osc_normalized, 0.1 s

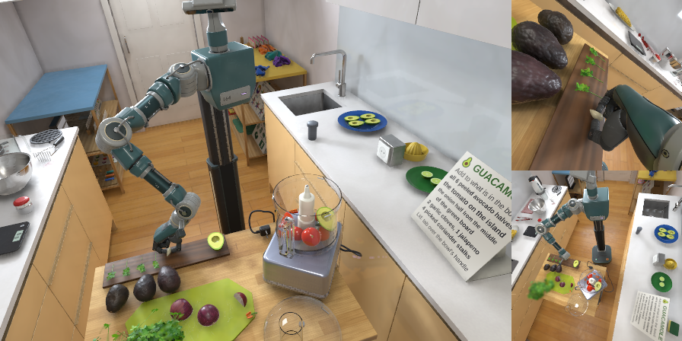R 345 -431 -4, 1 0 -100, -46 -89 -1, 5, tips 17 32 107, 18 60 108, 6 44 74, -10 40 66, -22 39 60. Base. Camera 1235 -526 886, -73 39 -56, 51 86 -7

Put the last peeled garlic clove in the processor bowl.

[0.000, 0.000, 0.000, 0.000, 0.000, 0.000, 1.00, 0.000, 0.016, 0.000, 0.000, -0.013, -0.001, 0.000, 0.000, -0.012, 0.000, 0.000, -0.017, 0.003, -0.005, -0.016, 0.000, 0.000, 0.000]
